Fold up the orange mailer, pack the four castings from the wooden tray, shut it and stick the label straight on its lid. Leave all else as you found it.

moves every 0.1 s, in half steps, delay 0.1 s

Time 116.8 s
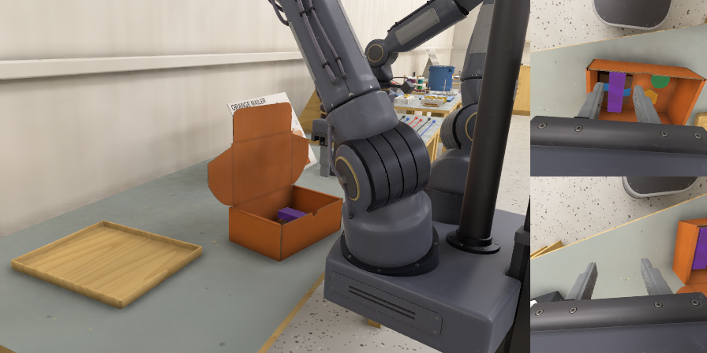C517 R576570543500600500432500427060e626468504 L541579497500600500434500425040e510478440

B437497503
B442497503
B453498502
B466498502
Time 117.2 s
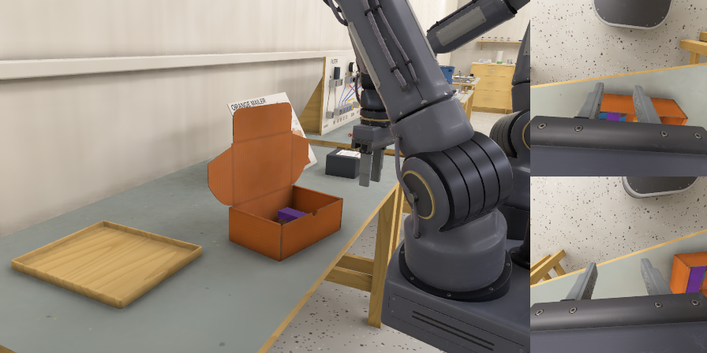C517 R596570526499600500433500426060e647468486 L561579480499600500434500425040e532478421

B480499501
hold
hold
hold
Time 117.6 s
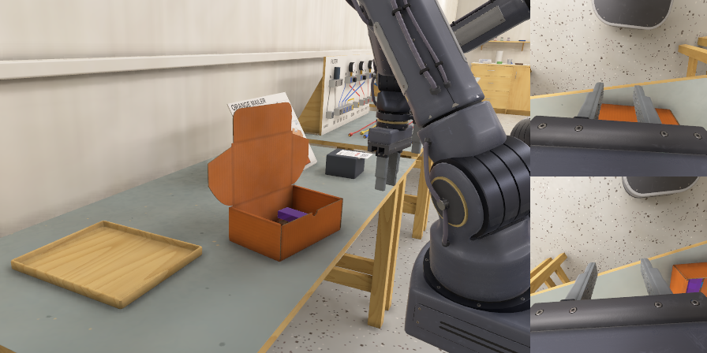C517 R599570523500600500433500426060e651468482 L565579477500600500434500425040e536478418

hold
hold
hold
hold
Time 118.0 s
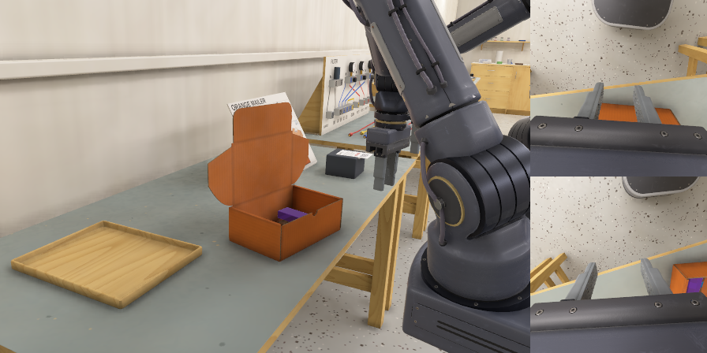C517 R599570523500600500433500426060e650468482 L565579477500600500434500425040e536478418

hold
R469494496510514503476 L477480482505510507500
R432490494518530504500 L449458467512522512500
R395486496522546506500 L424438450518534518500
R377484507521554508500 L410430443521540521500
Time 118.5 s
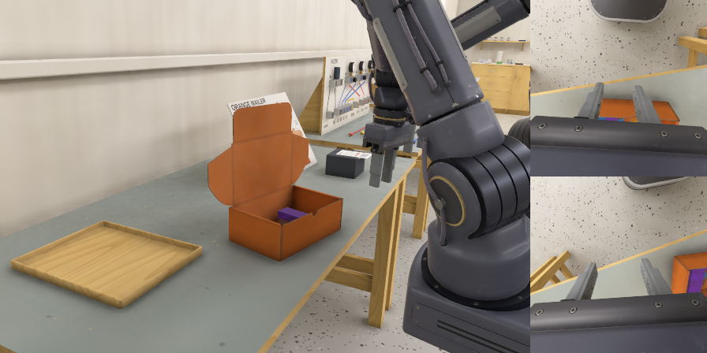C517 R593569523499600506426503433058e648468482 L560576474496600504429499429040e536475411

R372484527509560509500 L401428443522542524500
R374486545496562509500 L392428448524544523500
R385490567477558511500 L387434459524546520500
R398490582463552513500 L382438468523546518500
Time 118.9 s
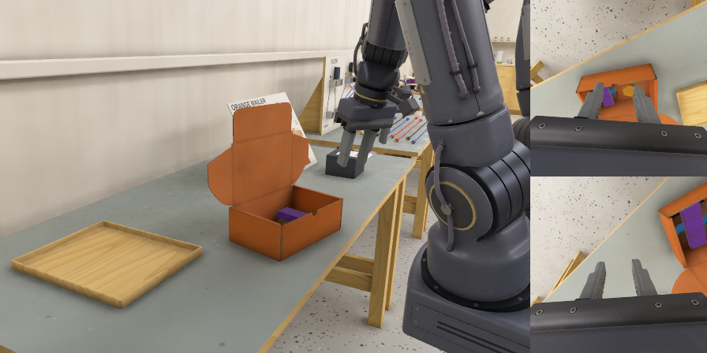C517 R564566529498599512404502473036e617470485 L537560462484595526410497456040e542469374

R416492591455544516500 L383450481520546514500
R425492595449540518500 L376456489518546513500
R431490587449536518500 L377466498517544511500
R434486577449536518500 L378472505516544508500
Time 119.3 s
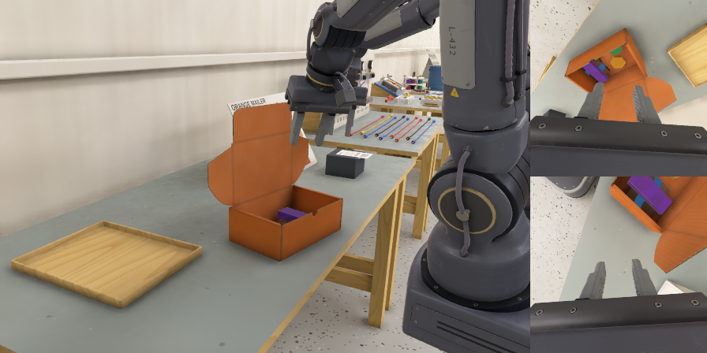C517 R548565545490599486400490501036e604481499 L516551458486590542402493481040e548469365

R435478555447538517500 L378484514516548503500
R439472530446538516500 L380498524516552499500
R442462501445538518500 L386518538516558494500
R446454474443538517500 L396536550515564492500
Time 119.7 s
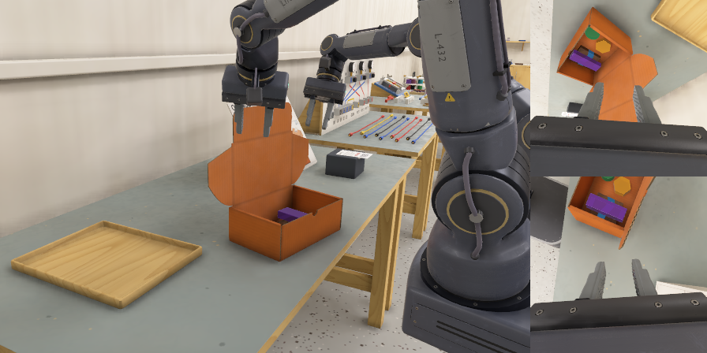C517 R534561556473586457406487531036e596503518 L491547461500584554401492513040e537472371

R451446445444538515500 L416552559513564486500
R456444425447536512500 L433560561511560486500
R468450424457528510500 L457556552509548486500
R479460437470520508500 L474546541505534489500
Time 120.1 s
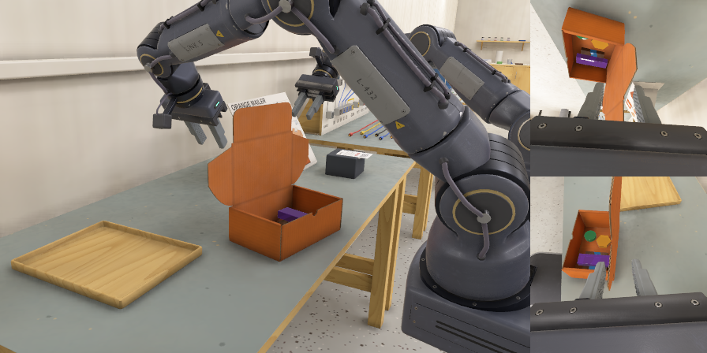C517 R523552547452562438419496559036e599504521 L472557472532578555415497553040e507491386

R491476460482512505500 L488528525503520495500
R498488481492506503500
hold
R503498499500500500500 L503498499500500500500
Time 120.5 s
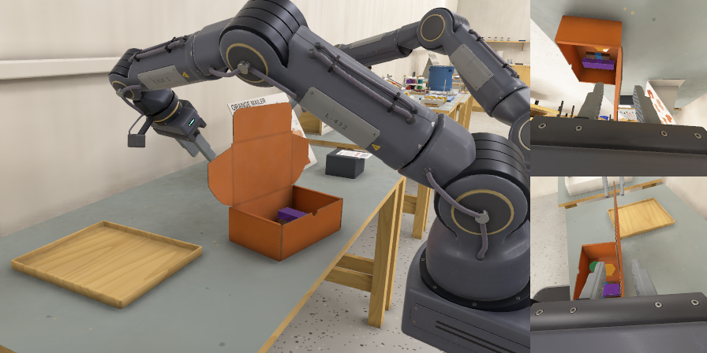C517 R520547538443550435426503567036e603497518 L468564478545574550425500567040e498504395

hold
hold
hold
hold
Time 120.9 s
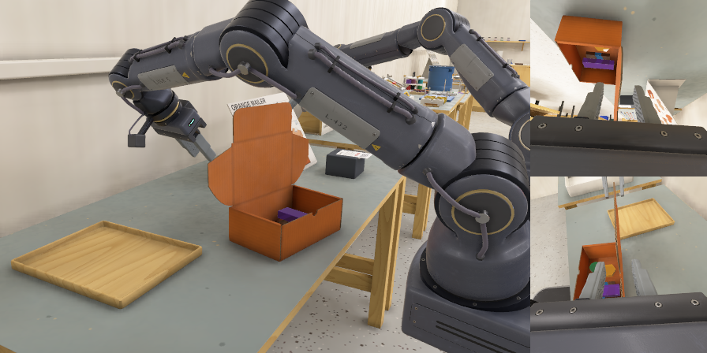C517 R520547538443550435425503567036e603498518 L468564478545574550426500567040e498505396

hold
R504498500 L504498500
hold
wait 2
R485512481
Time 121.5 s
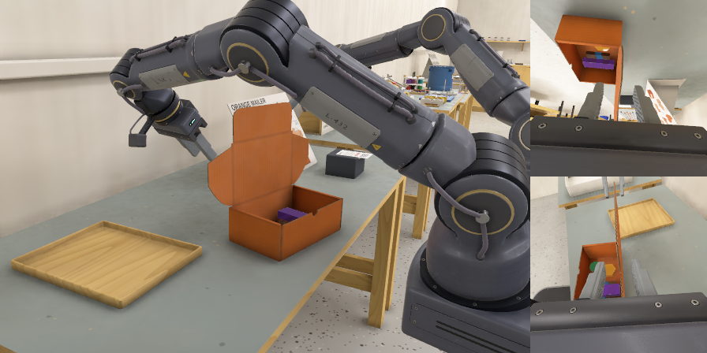C517 R521547539443550435425503567036e603498518 L468564478545574550426500567040e498504396

R467526466498500499500
R461532457
R467526466498500499464
R482514478
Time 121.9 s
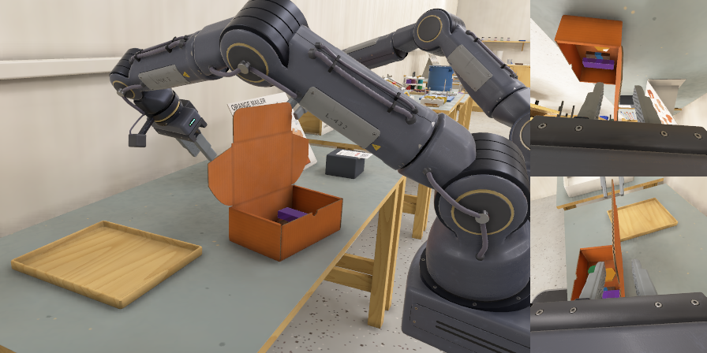C517 R514552532444550434425504566036e599499517 L468564478545574550426500567040e498504396

R495504491
hold
R503498499
hold
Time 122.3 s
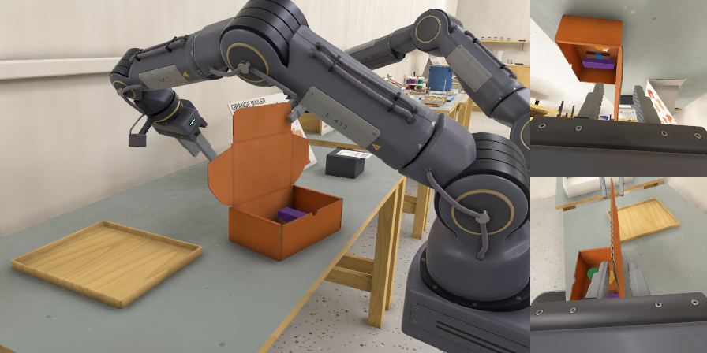C517 R513553531444550434425504567018e599499517 L468564478545574550426500567040e498504396

L503498499
hold
R504498497502500501500
R511498492509500509500
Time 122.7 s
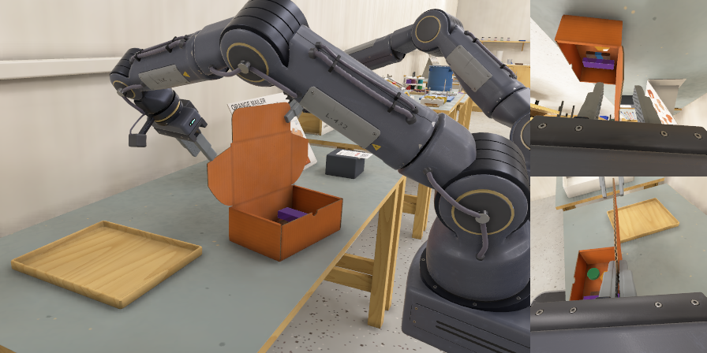C517 R513553531444550434426504567002e599498517 L468564478545574550426500567040e498504396

R519498485516500517500e524464483
R527500477526500528500e540452477
R530502475534500536500
R534506472543500545500
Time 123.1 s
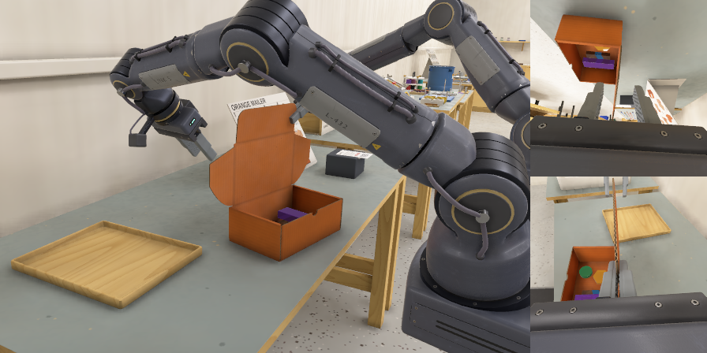C517 R516553527436549441427484566002e604492514 L469564478545574550426500567040e498504396

R534508472548500552500
R529512476551500556500
R522514482553500557500
R515516487554500559500
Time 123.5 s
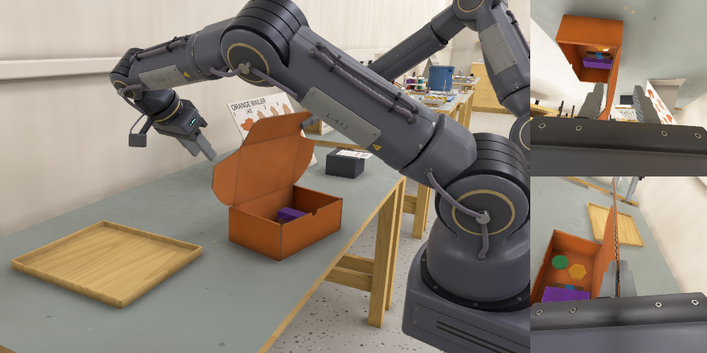C517 R522555522420540456441440554002e618484511 L469564478545574550426500567040e498505396

R511518490554498559500
R508518493554498559500e509534540
R507520495553498557500e496544545
R504520495553500557500e486556551
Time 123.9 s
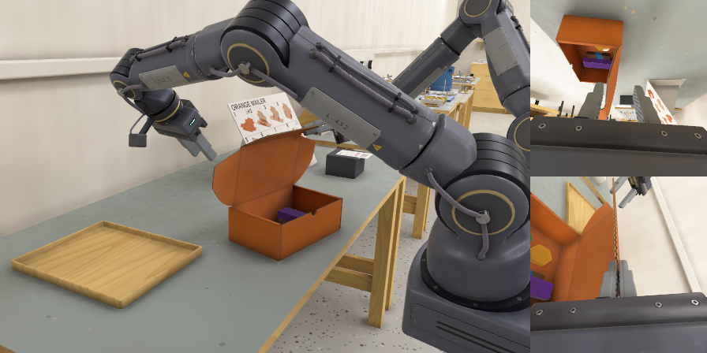C517 R524558520407518467473407525002e625487517 L469564478545574550426500567040e498505396

R502520496552500558500
R500520500553498557500
R497520501553498557500
R496518503551498556500
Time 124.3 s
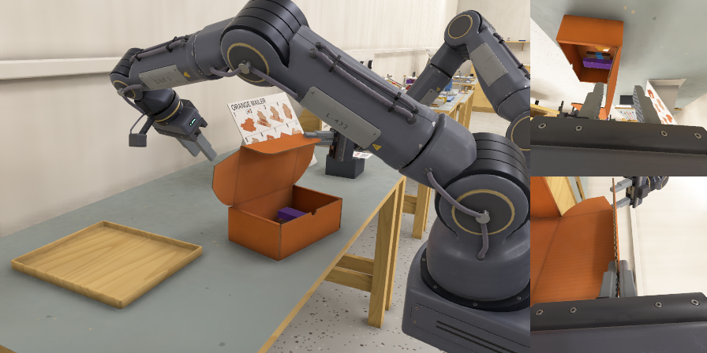C517 R525563520406489468516403485002e621503530 L468564478545574550426500567040e498505396

R496516505548500552500
R496512505539500543500
R496508503530500534522
R499504502519500520500
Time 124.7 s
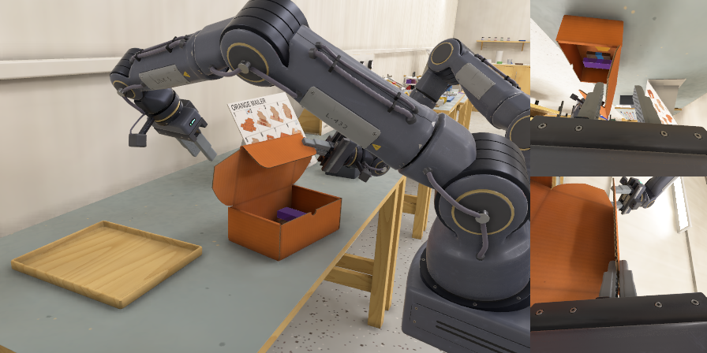C517 R524566521412472463543418462002e617515535 L468564478545574550426500567040e498504396

hold
hold
hold
hold
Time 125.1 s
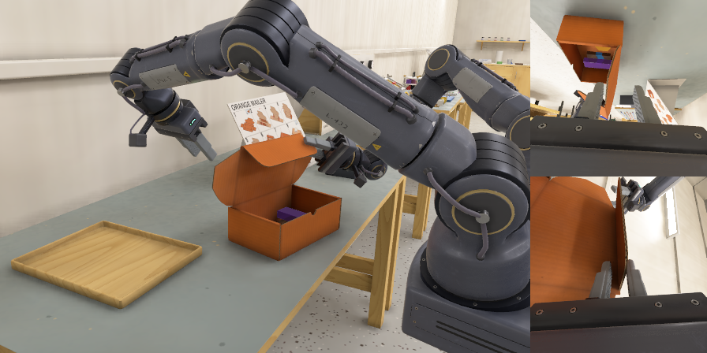C517 R523566521413468461547423457025e616519536 L469564478545574550426500567040e498504396

R503500499496500498500
R513498502484500483500
R526494506469500467505
R542486514458500453500
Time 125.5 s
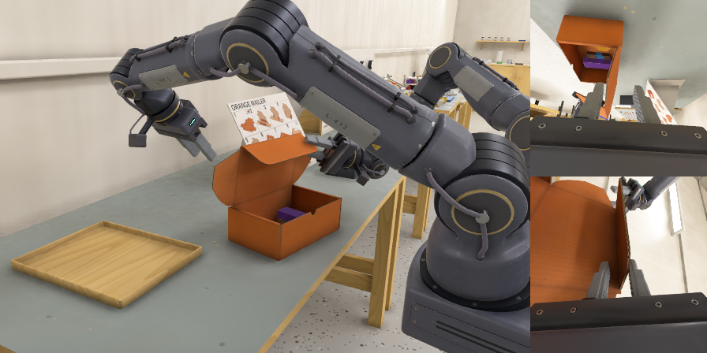C517 R525566522411472463541417463025e617517536 L468564478545574550426500567040e498505396

R553484519454500449511
R561478525454500449500
R564474529462498455512
R548478534493488472500
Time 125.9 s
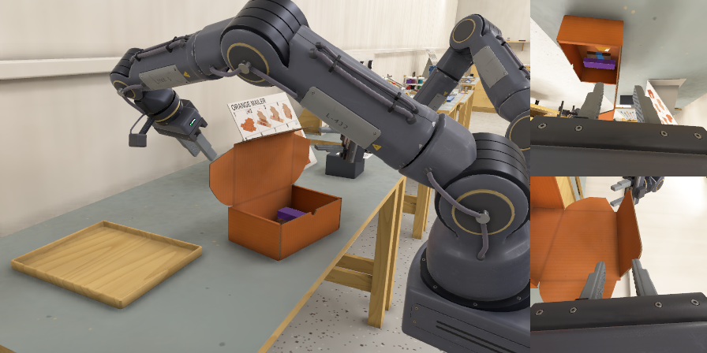C517 R535563526405494469509401492040e627501529 L469564478545574550426500567040e498505396

R532490540528476493500
R520500545550468507500
R521502548556464509500
R523500549557464510500
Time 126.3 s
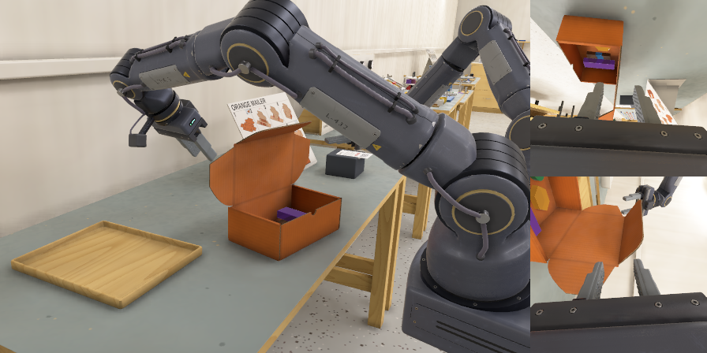C517 R542561535411507454506404474040e630496526 L468564478545574550426500567040e498505396

R522500551557464510500
R520502550559464511500e472522513
R516502545558464508500
R509502537558462508500
